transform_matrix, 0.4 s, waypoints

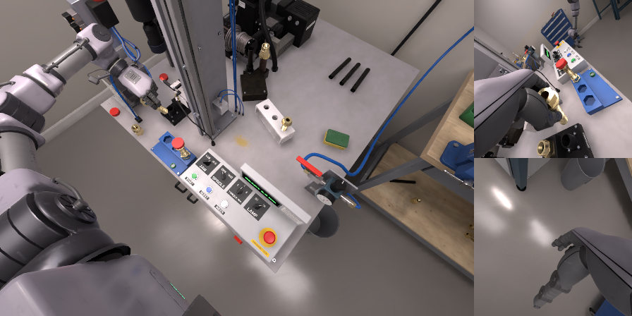R 7 -414 589, -67 -19 -72, 74 -5 -68, 96, tips 15 -12 123, 26 106 124, 5 106 125, -16 106 122, -40 102 103. L 356 580 1024, 13 -13 -98, -7 99 -14, 15, tips 15 -31 124, 22 -61 125, 5 -61 125, -12 -43 56, -28 -40 51. Base. Head 40 68. Camera 204 36 1635, 29 24 -93, 64 -77 0
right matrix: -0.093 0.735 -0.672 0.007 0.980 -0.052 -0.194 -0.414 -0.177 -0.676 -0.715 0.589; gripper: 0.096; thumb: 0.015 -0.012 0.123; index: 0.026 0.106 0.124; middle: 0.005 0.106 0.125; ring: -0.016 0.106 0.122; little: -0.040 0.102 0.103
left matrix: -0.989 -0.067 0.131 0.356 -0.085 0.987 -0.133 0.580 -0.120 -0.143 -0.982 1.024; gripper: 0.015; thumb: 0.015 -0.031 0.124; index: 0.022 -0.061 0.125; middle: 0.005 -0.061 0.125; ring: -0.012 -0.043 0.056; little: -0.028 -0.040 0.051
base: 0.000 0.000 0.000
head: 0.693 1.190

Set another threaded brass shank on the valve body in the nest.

right matrix: -0.094 0.735 -0.672 0.007 0.980 -0.052 -0.194 -0.414 -0.178 -0.676 -0.715 0.589; index: 0.026 0.105 0.124
left matrix: -0.785 -0.619 0.028 0.389 -0.618 0.779 -0.111 0.622 0.047 -0.104 -0.993 1.026; gripper: 0.000; thumb: 0.019 -0.067 0.107; index: 0.020 -0.042 0.117; middle: 0.005 -0.043 0.116; ring: -0.012 -0.042 0.056; little: -0.027 -0.039 0.052
head: 0.690 1.189
